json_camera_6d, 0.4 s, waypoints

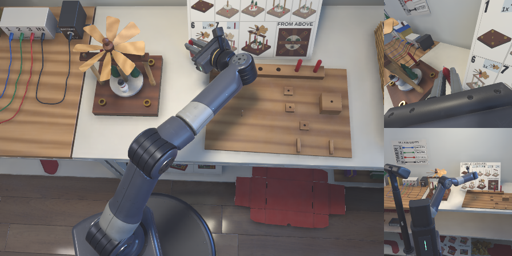R -2 -258 1151, -63 -44 64, 69 -70 19, 12. Base. Camera 1156, -7 -34 -94
{"arm": {"position": [-0.002, -0.258, 1.151], "rotation": [-0.359, -0.564, -0.743, 0.691, -0.696, 0.195], "gripper": 0.012}, "base": [0.000, 0.000, 0.000]}

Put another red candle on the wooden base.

{"arm": {"position": [-0.093, -0.255, 1.181], "rotation": [-0.428, -0.470, -0.772, 0.441, -0.854, 0.276], "gripper": 0.007}, "base": [0.000, -0.001, 0.000]}
